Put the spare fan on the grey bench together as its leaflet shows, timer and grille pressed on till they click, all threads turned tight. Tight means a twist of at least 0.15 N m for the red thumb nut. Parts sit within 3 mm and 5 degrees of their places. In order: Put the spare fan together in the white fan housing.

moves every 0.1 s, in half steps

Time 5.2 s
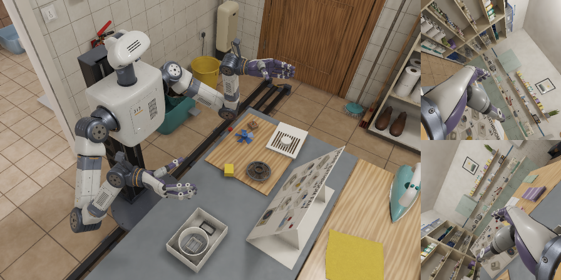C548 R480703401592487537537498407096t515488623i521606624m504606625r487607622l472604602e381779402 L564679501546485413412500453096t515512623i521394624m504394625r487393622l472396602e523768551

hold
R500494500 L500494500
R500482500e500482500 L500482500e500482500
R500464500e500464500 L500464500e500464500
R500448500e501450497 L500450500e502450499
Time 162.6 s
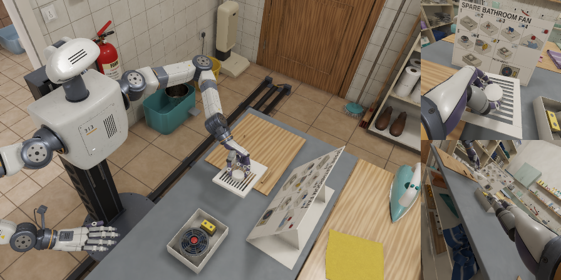C548 R400766371538592506591461514029t555604574i527643597m505653602r483642601l460623585e294682362 L526760441494570429400499507029t516484624i516424626m506455563r489457556l478458551e489717558

L421500417
L422502419e534534426
L428502422500502500500
L442500436
L455500453
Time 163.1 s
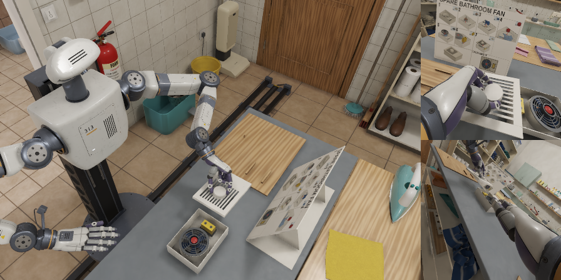C548 R400766371538592506591461514029t555604574i527643597m505653602r483642601l460623585e294682362 L508760422493570429400499509029t517484624i516424626m506455563r489457556l478458551e496726540

L477500478500502500500
hold
hold
hold
L500500500
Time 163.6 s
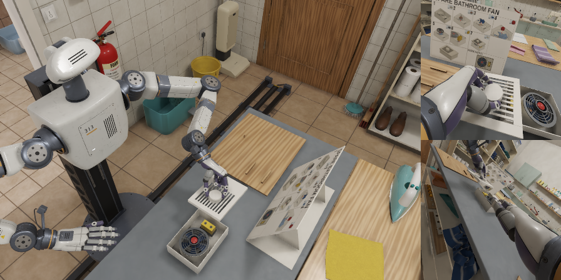C548 R400766371538592506591461514029t555604574i527643597m505653602r483642601l460623585e294682362 L505760419492570429401499510029t517484624i516424626m506455563r489457556l478458551e497727537

Rr500499500
Rr500503496
hold
hold
L481502458504500500500
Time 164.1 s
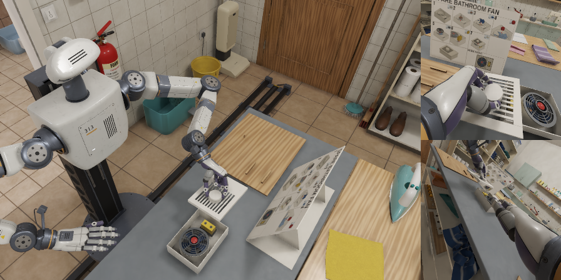C548 R400766371538592506591461514029t555604574i527643597m505653602r483642602l460623585e294682362 L505760419492570429401499510029t517484624i516424626m506455563r489457556l478458551e497727537

L461502417508500498500e521522392
L446504388510500497500e520524361
L446504388512500496500e509516358
L446504393512500496500e498512357
L447504397510500497500t501471493e488510364
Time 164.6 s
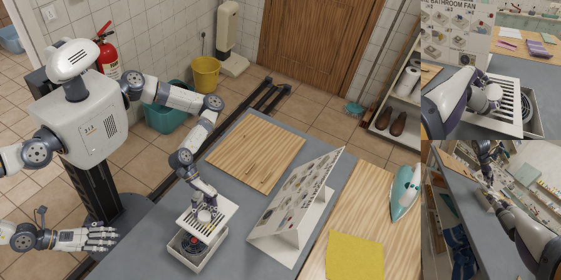C548 R400766371538592506591461514029t555604574i527643597m505653602r483642601l460623585e294682362 L493761395494576435401500510029t517484624i516424626m506455563r489457556l478458551e500732506

L455510409510498497500e480510384
L463518425508500498500e477508408
L477524456e482512448
L492526484e491512482
L500516500
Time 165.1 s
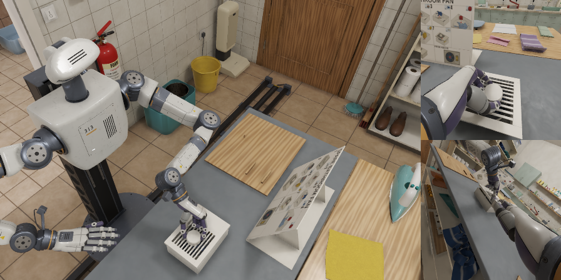C548 R400766371538592506591461514029t555604574i527643597m505653602r483642601l460623585e294682362 L485767379495580440401501510029t516484624i516424626m506455563r489457556l478458551e496735487

hold
L501500502
hold
hold
hold
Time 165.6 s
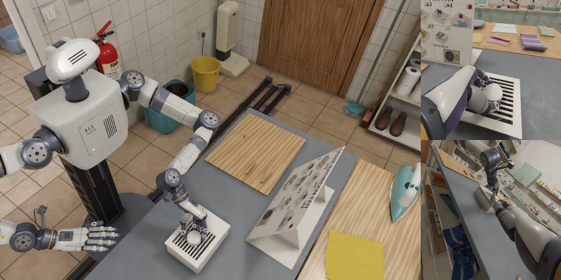C548 R400766371538592506591461514029t555604574i527643597m505653602r483642601l460623585e294682362 L486767379495579439401501510029t515484624i516424626m506455563r489457556l478458551e496735488

Rr500499500
Rr499503496
hold
hold
Rr500504495 L500502500500498500500
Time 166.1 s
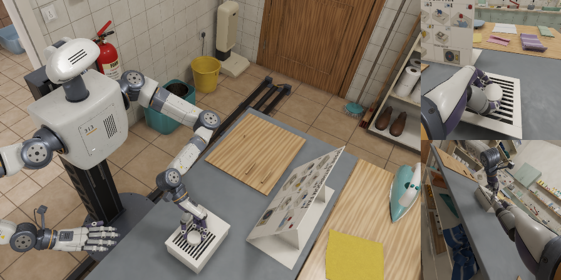C548 R400766371538592506591461514029t555604574i527643597m505653602r482642601l460623585e294682362 L486767380495579439401501510029t515484624i516424626m506455563r489457556l478458551e496735488

L500506500
L498512501498498501500
Rr500499500 L498512501t503471493
Rr500503496 L500512500499500503500
L500510500
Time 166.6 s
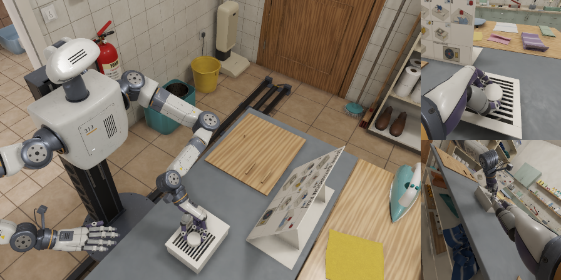C548 R400766371538592506591461514029t555604574i527643597m505653602r483641603l460623585e294682362 L486770379494579439400500509029t516484624i516424626m506455563r489457556l478458551e495737488

L500512500
L500512500
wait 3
L500508500t503467491i503534489
L500512500t503466490i503535488
L500516500
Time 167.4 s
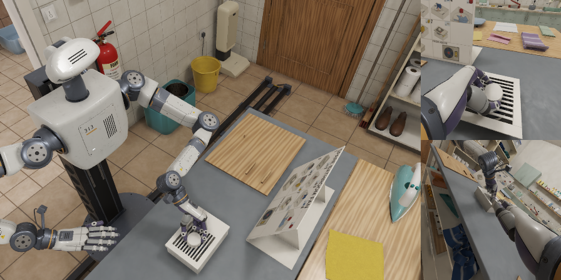C548 R400766371538592506591461514029t555604574i527643597m505653602r483642601l460623585e294682362 L486771379495578438400500509029t516484624i515424626m506455563r489457556l478458551e495738488

L500520500t503465490
L500526500
L500528500
L500532500
L500534500e496506497
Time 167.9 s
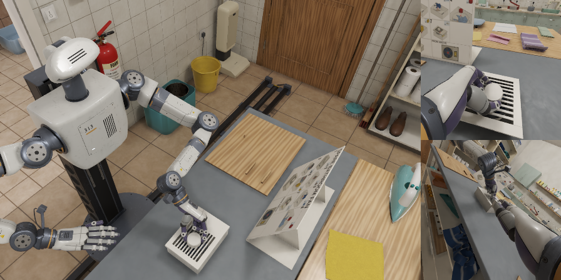C548 R399766371538592506591461514029t555604574i527643597m505653602r483642601l460623585e294682362 L486772379495578437400501510029t517484624i514425625m506455563r489457556l478458551e494739489

L500538500
L500542500
L500546500
Rr500499500 L504504495500500500500
Rr499503496
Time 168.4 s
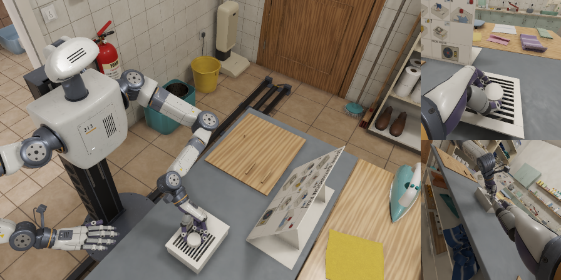C548 R399766372539592506591461514029t555604574i527643597m505653602r483641602l460623585e294683362 L486772380495577436401502510029t519484624i514425625m506455563r489457556l478458551e495739489

hold
hold
hold
Rr500503496
L502500499500500500500
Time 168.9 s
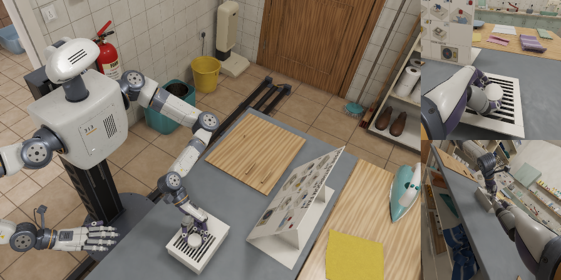C548 R400766371538592506591461514029t555604574i527643597m505653602r482642601l460623585e294682362 L487772379495577436401503510029t518484624i514425625m506455563r489457556l478458551e494739489

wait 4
Lt500480496i503519496
L500502500t500498500i500502500
Lt500502500i500498500
L500502500t500503500i500496500
Lt499507500i500491500m500501502r500501502l500501501
Lt498507500i501491500m500501506r500502504l500502504
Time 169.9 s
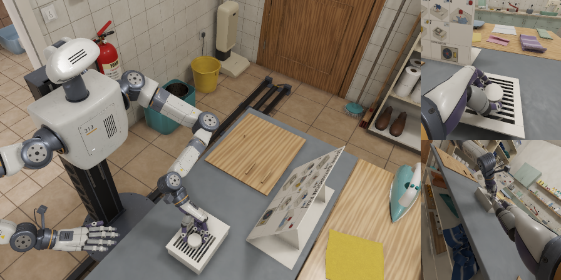C548 R400766371538592506591461514029t555604574i527643597m505653602r483642601l460623585e294682362 L487772379496577436401503510035t518488625i514422625m506456563r490457556l478458551e494739489

Lt497505500r501503505l501503504
Li501492500m500500506r500501506l501501505
Lt495504499i501491500m500500506r500500504
Li501491500r500500504l501500502
Lt494504499i501490500l500500502
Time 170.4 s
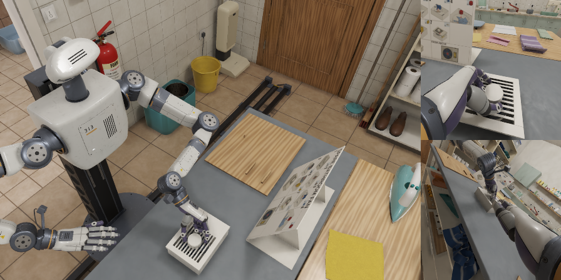C548 R400766371538592506591461514029t555604574i527643597m505653602r483642601l460623585e294682362 L487771379496577436401503510040t518490624i515413625m506457573r490459563l478460557e494739489

Li500501500r500500502
Lt494503500i499504500l500500502
Lt494503500r500500501
Lt494503500i500502500
Lt493503500
hold
L499500503
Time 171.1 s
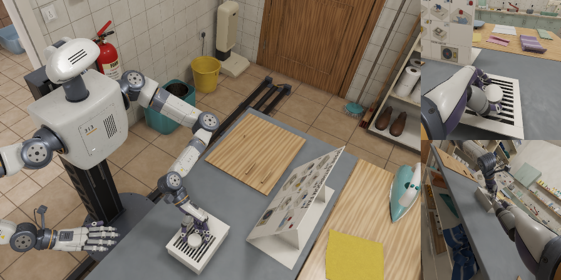C548 R400766371538592506591461514029t555604574i527643597m505653602r483642601l460623585e294682362 L487771379496577436400502510040t516491624i515415625m506457574r490460566l478461559e494739489

L505476509503500501500
L512446519501500502500t493503499
L530436536496502502500t499500500e525466543
L549452556494502501500t504498500e527468574
L565466568494502501500e524474594
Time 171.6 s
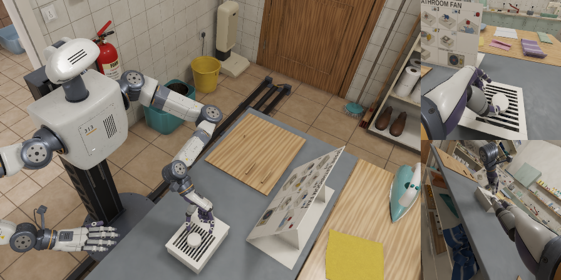C548 R400766371538592506591461514029t555604574i527643597m505653602r483642601l460623585e294682362 L492761385494576435401501510042t511493624i515415625m506457574r490460566l478461559e499733497

L569468572492502502500t504498500e517478602
L570470574492502502500e511474604
L567470573493504504500
L567470573493502504500
L568470575492502502500
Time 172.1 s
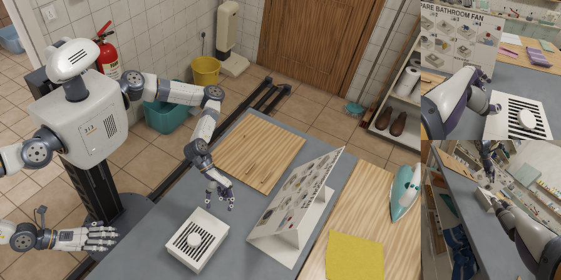C548 R400766371538592506591461514029t555604574i527643597m505653602r483642601l460623585e294682362 L510753404491571430401500512040t515491624i515415625m506457574r490460566l478461559e501727522

L567472573492502502500e489466591
L565472570494502501500
L545478547496502500500
hold
L503498501
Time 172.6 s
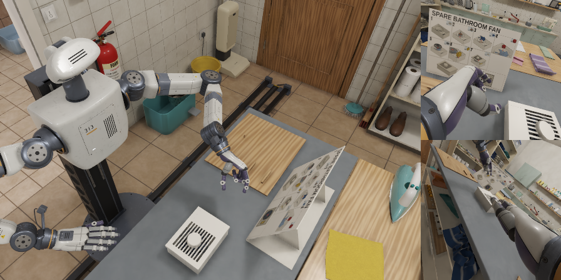C548 R400766371538592506591461514029t555604574i527643597m505653602r483642601l460623585e294682362 L522747417490568427401500514040t515491624i515415625m506457574r490460566l478461559e498721539

hold
L500502500
hold
hold
L500500500
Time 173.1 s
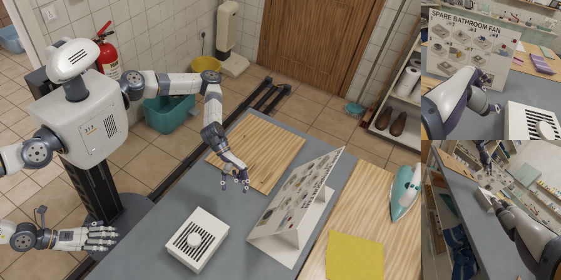C548 R400766371538592506591461514029t555604574i527643597m505653602r483642601l460623585e294682362 L522747417490568427401500514040t515491624i515415625m506457574r490460566l478461559e498721539

hold
hold
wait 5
Rr500499500
Rr500503496
hold
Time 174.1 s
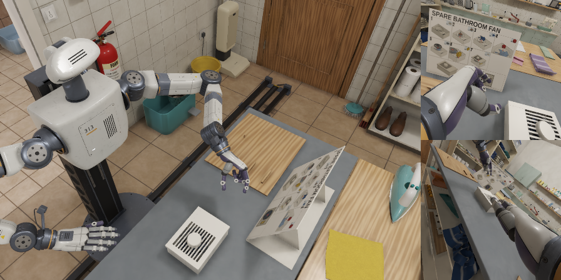C548 R400766371538592506591461514029t555604574i527643597m505653602r483640603l460623585e294682362 L522747417490568427401500514040t515491624i515415625m506457574r490460566l478461559e498721539

hold
hold
hold
hold
hold
hold
hold
hold
hold
hold
hold
hold
hold
hold
hold
hold
hold
hold
Rr500499500
Rr499503496
hold
hold
hold
Rr500503496
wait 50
Rr500499500
Rr500503496
hold
hold
hold
hold
hold
hold
hold
hold
hold
hold
hold
hold
hold
hold
hold
hold
hold
hold
hold
Rr500499500
Rr499503496
hold
hold
Rr500504495
hold
hold
Rr500499500
Rr500503496
hold
hold
hold
hold
hold
hold
hold
hold
hold
hold
hold
hold
hold
hold
hold
hold
Rr500499500
Rr499503496
hold
hold
hold
Rr500503496
done
